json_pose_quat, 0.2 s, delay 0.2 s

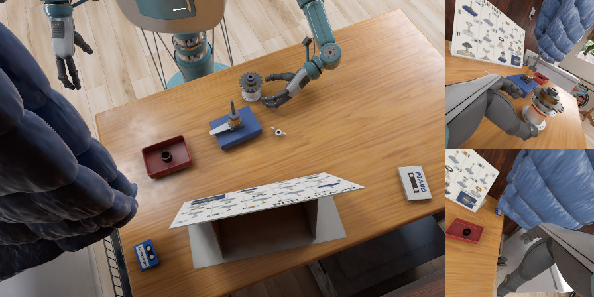R 501 -118 297, 0 0 -100, 100 0 0, 96, tips 15 -12 123, 21 106 124, 4 106 125. L 349 356 37, -4 -93 -38, -100 4 0, 72, tips 15 -3 125, 24 -89 125, 6 -90 125. Base. Camera 1052 413 988, -44 -16 -88, -14 98 -11
{"right": {"position": [0.501, -0.118, 0.297], "rotation": [0.000, 0.707, 0.707, 0.000], "gripper": 0.096, "thumb": [0.015, -0.012, 0.123], "index": [0.021, 0.106, 0.124], "middle": [0.004, 0.106, 0.125]}, "left": {"position": [0.349, 0.356, 0.037], "rotation": [0.404, 0.575, -0.597, 0.386], "gripper": 0.072, "thumb": [0.015, -0.003, 0.125], "index": [0.024, -0.089, 0.125], "middle": [0.006, -0.090, 0.125]}, "base": [0.000, 0.000, 0.000]}

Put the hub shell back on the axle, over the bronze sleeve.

{"right": {"position": [0.501, -0.118, 0.298]}, "left": {"position": [0.347, 0.310, 0.035], "rotation": [0.403, 0.576, -0.598, 0.385], "gripper": 0.058, "thumb": [0.015, -0.008, 0.125], "index": [0.024, -0.081, 0.125], "middle": [0.006, -0.082, 0.125]}}
